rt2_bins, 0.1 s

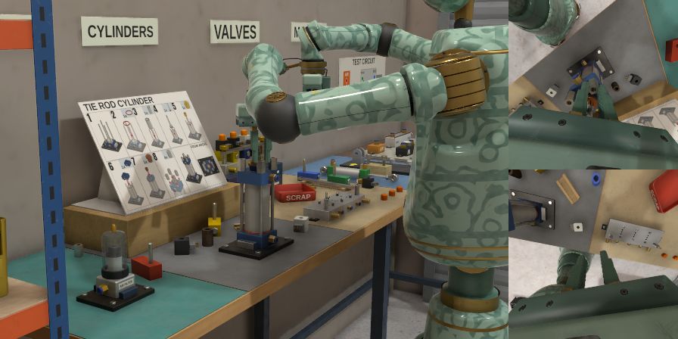R 419 -201 281, -1 0 -100, 20 -98 0, 25. L 470 65 226, 0 0 -100, 87 50 1, 17. Base. Camera -17 1530 506, 32 -93 -20, -95 -33 0

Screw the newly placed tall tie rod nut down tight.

0 128 128 128 128 128 128 197 128 128 128 128 128 128 181 128 128 128
